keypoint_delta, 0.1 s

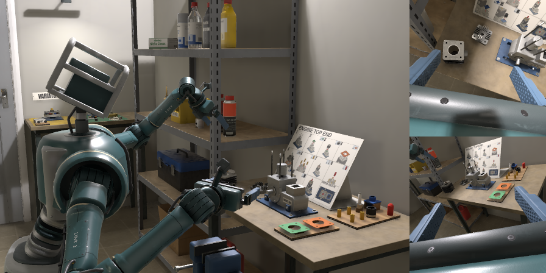R 72 346 1147, 44 7 90, 89 9 -44, 110. L 45 298 1862, 54 75 38, 57 0 -82, 110. Base. Camera 612, 0 18 98, 100 1 0

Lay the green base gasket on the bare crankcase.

R500500500 L500500500500500500500500500 B503501492
